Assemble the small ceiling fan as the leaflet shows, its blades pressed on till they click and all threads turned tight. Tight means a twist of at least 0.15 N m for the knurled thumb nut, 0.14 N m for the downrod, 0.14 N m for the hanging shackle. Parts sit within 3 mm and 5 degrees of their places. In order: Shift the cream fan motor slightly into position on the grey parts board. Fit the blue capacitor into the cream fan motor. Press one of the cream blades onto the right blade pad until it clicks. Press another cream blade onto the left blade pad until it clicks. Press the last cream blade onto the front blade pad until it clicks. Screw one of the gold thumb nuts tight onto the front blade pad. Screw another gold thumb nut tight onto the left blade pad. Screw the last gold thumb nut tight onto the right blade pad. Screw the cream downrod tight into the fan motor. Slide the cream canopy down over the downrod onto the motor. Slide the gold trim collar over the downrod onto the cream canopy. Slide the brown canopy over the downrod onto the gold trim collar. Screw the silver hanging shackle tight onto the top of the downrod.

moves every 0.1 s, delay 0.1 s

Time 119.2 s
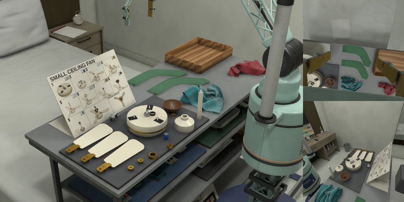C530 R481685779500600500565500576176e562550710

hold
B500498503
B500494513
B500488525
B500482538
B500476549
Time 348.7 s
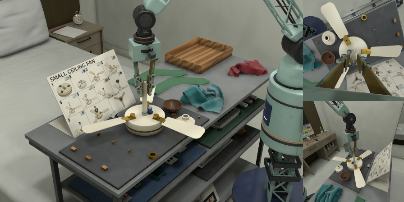C530 R491718643500600500412500452030e571547657

R500500500500460500500
R500500500500460500500
R500500500500460500500
R500500500500469500500
R500500500500486500500
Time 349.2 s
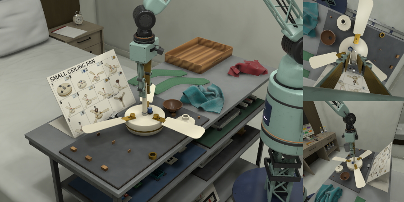C530 R491718643500600500469500405030e571547657

hold
hold
hold
R500500500500500500486
hold
hold
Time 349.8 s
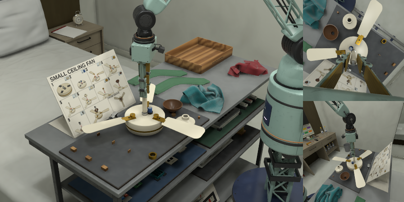C530 R491718643500600500476500403030e571547657

hold
hold
hold
R500500500500509500493
R500500500500526500504
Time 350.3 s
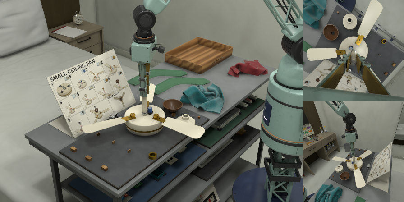C530 R491718643500600500470500405021e571547657

R500500500500537500500
R500500500500540500500
R500500500500540500500
R500500500500540500500
R500500500500540500500
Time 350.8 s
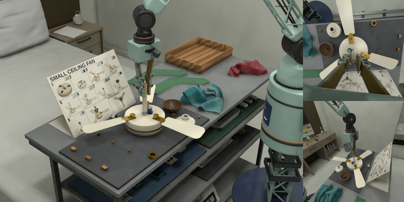C530 R491718643500600500413500450021e571547657

R500500500500540500500
R500500500500540500500
R500500500500540500500
R500500500500540500500
R500500500500540500500
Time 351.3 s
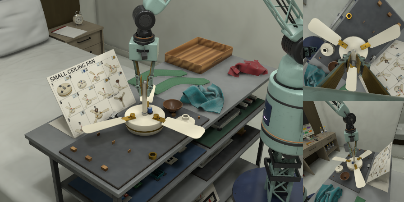C530 R491718643500600500403500525021e571547657

R500500500500540500500
R500500500500540500500
R500500500500541500500
R500500500500540501500
R500500500500540501500
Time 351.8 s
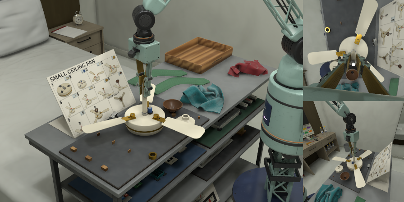C530 R491718643500600500449500586021e571547657

R500500500500540500500
R500500500500540500500
R500500500500540500500
R500500500500541500500
R500500500500540500500
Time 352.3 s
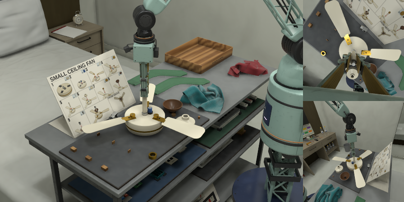C530 R491718643500600500524500597021e571547657

R500500500500540500500
R500500500500540500500
R500500500500540500500
R500500500500540500500
R500500500500540500500
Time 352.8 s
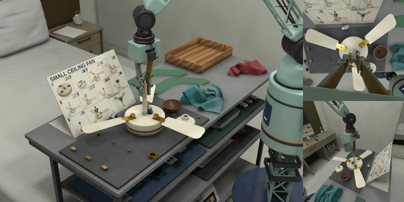C530 R491718643500600500585500553021e571547657

R500500500500540500500
R500500500500540500500
R500500500500540500500
R500500500500540500500
R500500500500540500500
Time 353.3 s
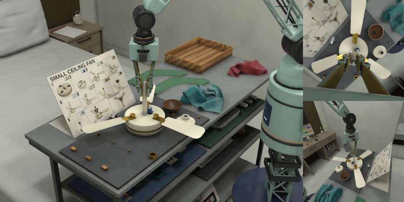C530 R491718643500600500598500478021e571547657

R500500500500541500500
R500500500500541500500
R500500500500540500500
R500500500500540500500
R500500500500536500510
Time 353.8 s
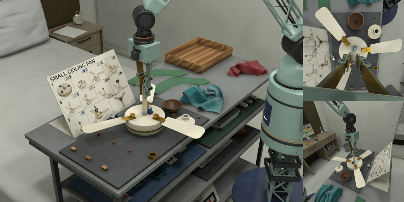C530 R491718643500600500554500416021e571548657

R500500500500521500509
hold
hold
R500500500500496500500
R500500500500481500500
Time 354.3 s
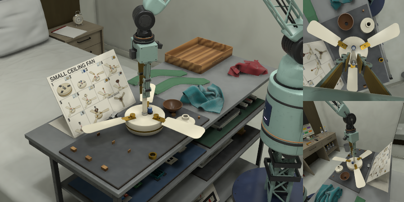C530 R491718643500600500539500408030e571548657

R500500500500466500500
R500500500500460500500
R500500500500459500500
R500500500500460500500
R500500500500460500500
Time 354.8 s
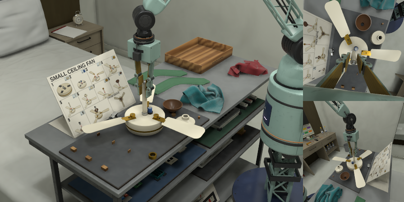C530 R491718643500600500590500457030e571547657

R500500500500460500500
R500500500500460500500
R500500500500460500500
R500500500500460500500
R500500500500460500500
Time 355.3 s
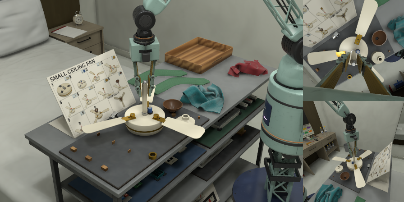C530 R491718643500600500595500532030e571547657

R500500500500460500500
R500500500500460500500
R500500500500460500500
R500500500500460499500
R500500500500460499500
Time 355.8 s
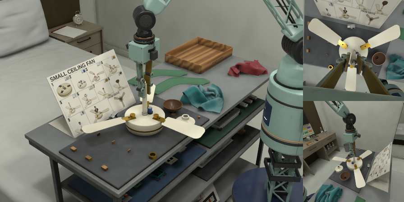C530 R491718643500600500545500589030e571547657

R500500500500460500500
R501500500500460500500
R500500500500460500500
R500500500500460500500
R500500500500459500500
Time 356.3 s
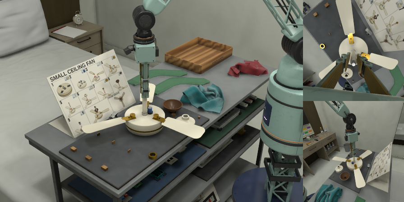C530 R491718643500600500469500595030e571547657

R500500500500460500500
R500500500500460500500
R500500500500460500500
R500500500500460500500
R500500500500460500500
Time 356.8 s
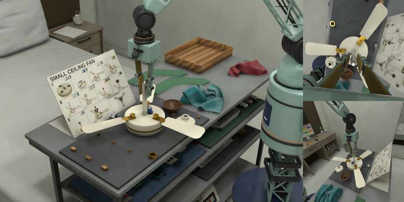C530 R491718643500600500411500546030e571547657

R500500500500460500500
R500500500500460500500
R500500500500460500500
R500500500500460500500
R500500500500460500500
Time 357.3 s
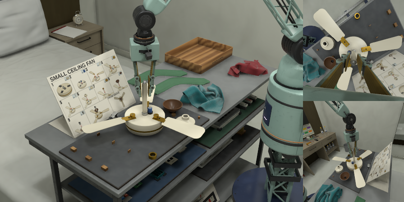C530 R491718643500600500404500471030e571547657

R500500500500460500500
R500500500500460500500
R500500500500460500500
R500500500500460500500
R500500500500460500500
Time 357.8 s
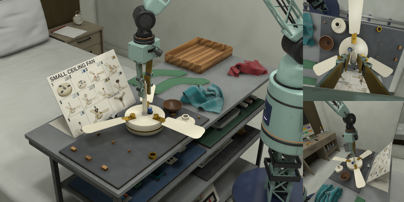C530 R491718643500600500452500412030e571547657

R500500500500472500500
R500500500500489500500
hold
hold
R500500500500500500486
hold
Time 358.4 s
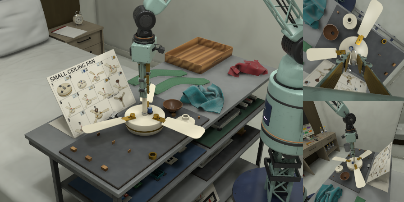C530 R491718643500600500476500403030e571547657

hold
hold
hold
hold
R500500500500501500493
R500500500500513500504
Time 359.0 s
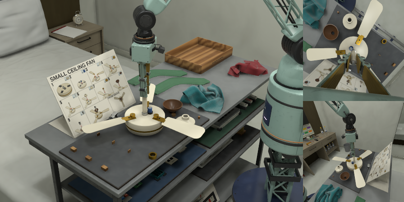C530 R491718643500600500475500403021e571547657

R500500500500529500500
R500500500500538500500
R500500500500540500500
R500500500500540500500
R500500500500540500500
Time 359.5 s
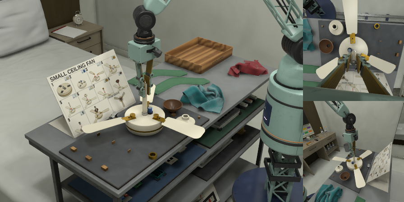C530 R491718643500600500420500440021e571547657

R500500500500540500500
R500500500500540500500
R500500500500540500500
R500500500500540500500
R500500500500540500500
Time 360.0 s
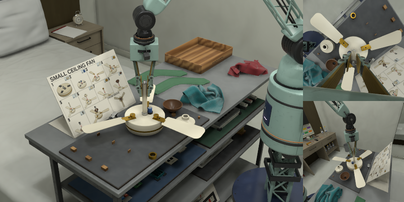C530 R491718643500600500401500513021e571547657

R500500500500540500500
R500500500500540500500
R500501500500541500500
R500501500500540500500
R500500500500540500500
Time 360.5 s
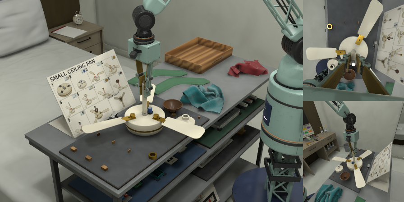C530 R491718643500600500439500579021e571548657

R500500500500540501500
R500500500500540501500
R500500500500540500500
R500500500500540500500
R500500500500540500500
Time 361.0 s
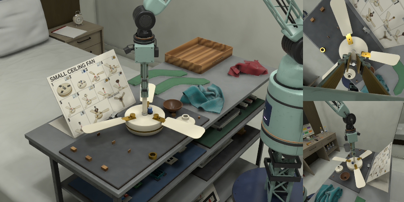C530 R491718643500600500511500599021e571547657

R500500500500540500500
R500500500500540500500
R500500500500540500500
R500500500500540500500
R500500500500540500500
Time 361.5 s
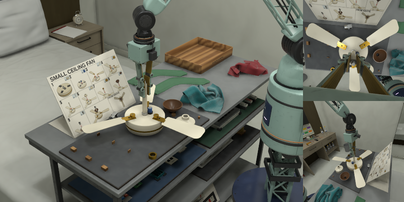C530 R491718643500600500578500563021e571547657

R500500500500540500500
R500500500500540500500
R500500500500540500500
R500500500500540500500
R500500500500540500500
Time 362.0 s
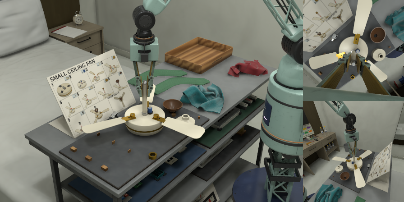C530 R491718643500600500600500491021e571548657

R500500500500540500500
R500500500500540500500
R500500500500541500500
R500501500500541500500
R500500500500540500500
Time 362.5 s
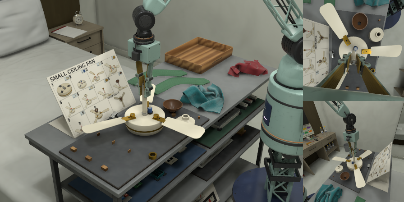C530 R491718643500600500564500423021e570548657

R500500500500533500510
R500500500500518500509
hold
hold
R500500500500493500500
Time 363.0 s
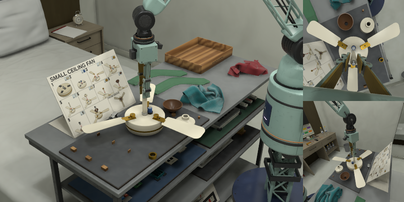C530 R491718643500600500537500407030e570548657

R500500500500478500500
R500500500500465500500
R500500499500461500500
R500500499500461500500
R500500500500461500500
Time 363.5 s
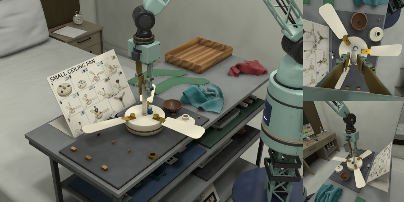C530 R491718643500600500583500445030e571548657

R500500501500461500500
R500500500500461500500
R500500500500461500500
R500500500500461500500
R500500500500461500500
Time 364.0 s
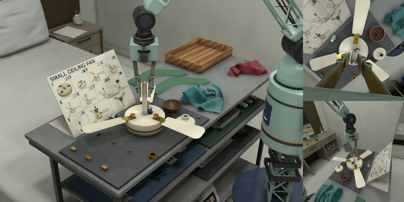C530 R491718643500600500599500517030e571548657

R500500500500461500500
R500500500500461500500
R500500500500461500500
R500500500500461500500
R500500500500461499500
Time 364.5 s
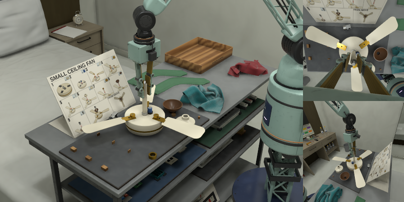C530 R491718643500600500560500580030e571547657

R500500500500461499500
R500501500500461500500
R500500500500462500500
R500500500500461500500
R500500500500461500500
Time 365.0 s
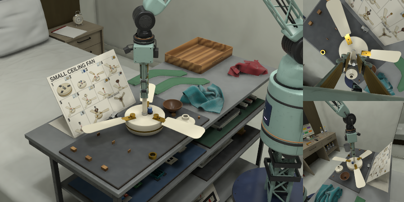C530 R491718643500600500489500599030e570548657

R501500500500470500500
R500500500500486500500
hold
hold
hold
R500500500500501500479
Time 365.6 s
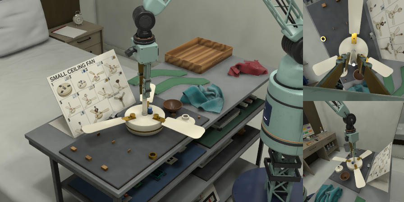C530 R491718643500600500462500593030e571548657

hold
hold
hold
hold
hold
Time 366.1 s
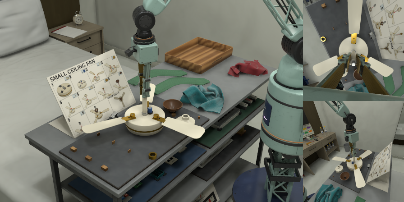C530 R491719643500600500463500593021e570548657

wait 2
R500500500500517500500
R500500500500534500500
R500500500500539500500
R500500500500540500500
R500500500500540500500
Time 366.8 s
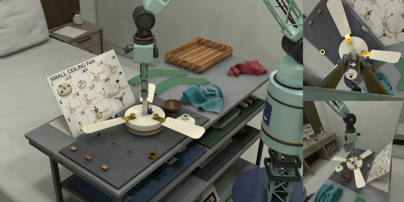C530 R491719643500600500518500598021e570548657

R500500500500540500500
R500500500500539500500
R500500500500540500500
R500500500500540500500
R500500500500540500500
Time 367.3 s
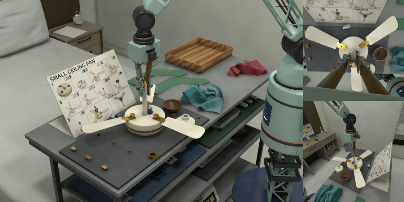C530 R491719643500600500582500558021e570548657

R500500500500539500500
R500500500500540500500
R500500500500540500500
R500500500501538500500
R500500500501534500500
